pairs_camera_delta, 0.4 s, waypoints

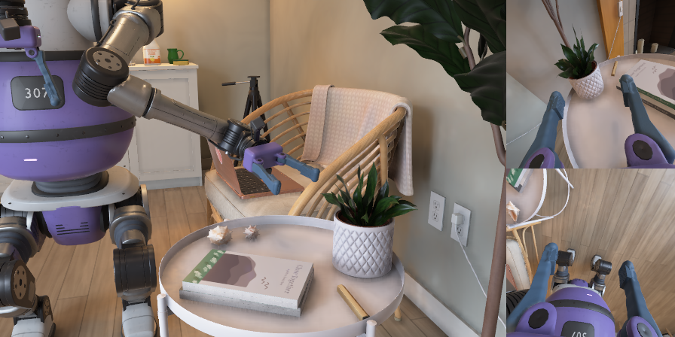R -401 -118 761, 1 96 27, -97 7 -22, 100. L 85 23 900, 60 46 -65, -79 22 -58, 92. Camera 917, -2 -96 -27

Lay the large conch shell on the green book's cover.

R: position x=+0 y=+0 z=+0 | L: position x=-57 y=+18 z=+11 rotation rx=+16.9 ry=+5.7 rz=+10.4 grip=-7
